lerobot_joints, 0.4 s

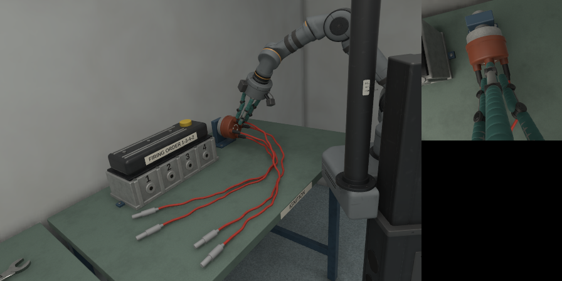R joints 23 -86 29 89 -23 36 -15, 481 412 133, 34 41 -85, 93 -24 26, 27. Torso joints 673. Base. Camera -711 444 544, 92 8 -38, 4 -99 -13
{"j1.pos": 22.6, "j2.pos": -86.2, "j3.pos": 29.4, "j4.pos": 89.2, "j5.pos": -23.3, "j6.pos": 35.8, "j7.pos": -15.0, "grip.pos": 21, "t1.pos": 673.1, "forward.pos": 0.0, "left.pos": 0.0, "turn_left.pos": 0.0}

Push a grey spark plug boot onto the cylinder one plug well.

{"j1.pos": 22.5, "j2.pos": -85.6, "j3.pos": 24.1, "j4.pos": 90.8, "j5.pos": -17.5, "j6.pos": 39.6, "j7.pos": -26.8, "grip.pos": 28, "t1.pos": 673.1, "forward.pos": 0.0, "left.pos": 0.0, "turn_left.pos": 0.0}
